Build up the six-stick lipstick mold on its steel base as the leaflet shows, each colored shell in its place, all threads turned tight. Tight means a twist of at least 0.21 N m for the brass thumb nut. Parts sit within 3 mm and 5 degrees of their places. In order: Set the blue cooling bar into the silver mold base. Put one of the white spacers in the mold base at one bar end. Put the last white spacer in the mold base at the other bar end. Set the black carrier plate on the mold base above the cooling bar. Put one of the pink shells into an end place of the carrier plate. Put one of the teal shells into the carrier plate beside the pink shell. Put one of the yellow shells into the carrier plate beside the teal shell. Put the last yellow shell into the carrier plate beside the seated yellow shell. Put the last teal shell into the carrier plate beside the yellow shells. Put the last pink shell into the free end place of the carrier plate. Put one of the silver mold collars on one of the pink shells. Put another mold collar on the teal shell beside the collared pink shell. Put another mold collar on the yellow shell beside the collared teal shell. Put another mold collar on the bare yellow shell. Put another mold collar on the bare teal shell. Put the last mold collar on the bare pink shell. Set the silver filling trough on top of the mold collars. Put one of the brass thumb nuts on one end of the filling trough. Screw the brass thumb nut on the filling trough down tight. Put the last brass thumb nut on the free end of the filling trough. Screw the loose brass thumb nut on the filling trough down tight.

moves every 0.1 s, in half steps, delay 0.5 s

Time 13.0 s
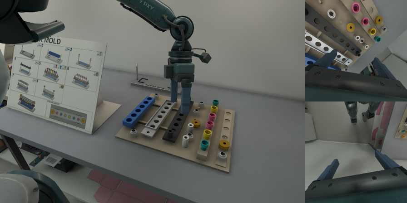C532 R511487221500600500509500600110e478449156 L513581369500596473528474407110e449487399

L459478538516456505500e489450479
L468482528514466504500e495458482
L479486520510476502500e497470486
L488490511504486500500e500482491
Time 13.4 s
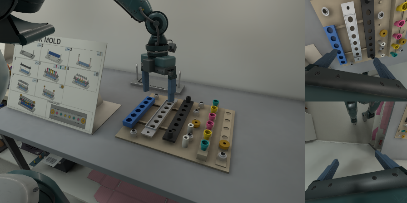C532 R511487221500600500509500600110e478449156 L500580382501599486568489428110e442476396

L494496505e498492496
L498498501500498500500
hold
hold
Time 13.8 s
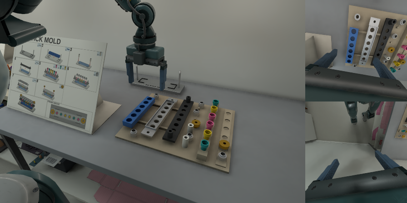C532 R511487221500600500509500600110e478450156 L491575390500600499590499456110e439464391

L495496496501502502460
L488496490499504503460
L484518486498506501460
L484548486500506500460
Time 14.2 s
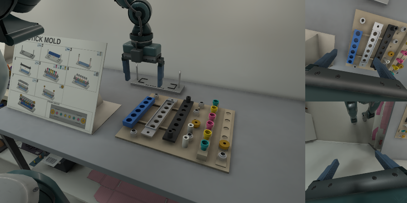C532 R511487221500600500509500600110e478449156 L490574392501600500592499460110e439463391

L488568490500506500460
L494570497500502500467
L499560498
L499548498500500500500
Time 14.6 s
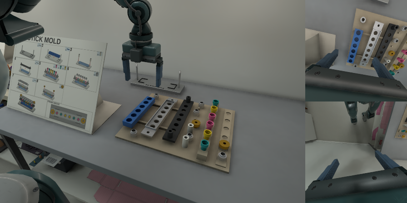C532 R511487221500600500509500600110e478449156 L489573391499600500591500459099e439462390

L500534500
L500524500
L500512500
L500504500
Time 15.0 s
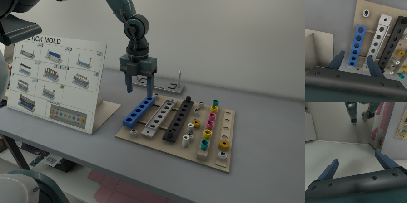C532 R512487221500600500509500600110e478449156 L486585389499600499590500456063e444468394

hold
hold
hold
L500512500
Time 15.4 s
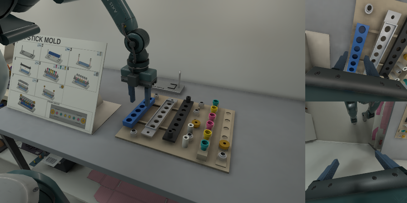C532 R511487221500600500509500600110e478449156 L486593388499600499590500456048e448473396

L498524501
L498534501500502500500
L500534500
L502528499
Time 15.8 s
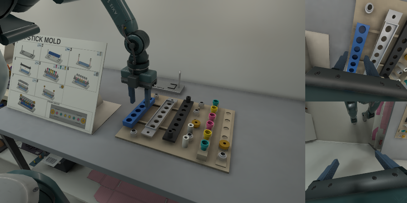C532 R511487221500600500509500600110e478449156 L486594388499600499590500456048e449474396

L500518500
L500510500
hold
hold
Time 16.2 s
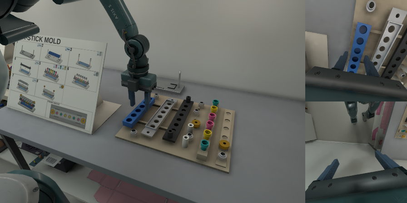C532 R511487221500600500509500600110e478449156 L486598389499600499589500455048e450477397

hold
L500500500500500500477
hold
hold
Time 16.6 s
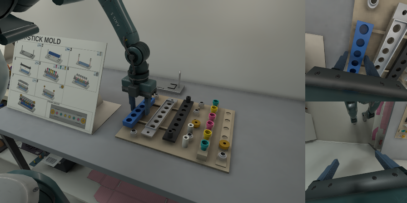C532 R511487221500600500509500600110e478449156 L486603388499600499589500455048e453481398

hold
hold
hold
hold
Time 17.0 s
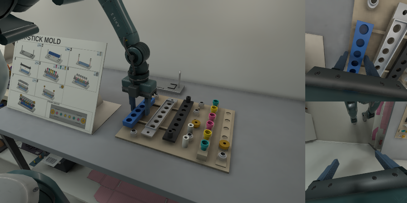C532 R511487221500600500509500600110e478449156 L486603388499600499589500455039e453481398

hold
L500496500
L500490500
L503484505500504500500
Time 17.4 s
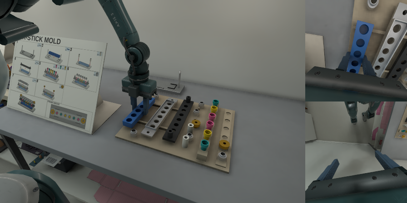C532 R511487221500600500509500600110e478449156 L486603388499600499589500455035e453481398

L505478513500512500500
L509476525500522500500
L511476533500532500500
L513480538500536500500
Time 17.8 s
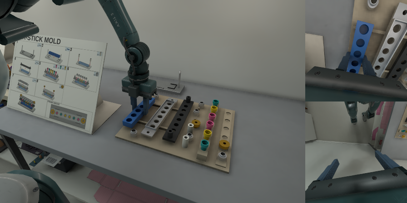C532 R511487221500600500509500600110e478449156 L486603388499600499589500455035e452480398

L513482538500538500500
L515484537500538500500
L514484540500538500500
L514486540500538500500e491504500
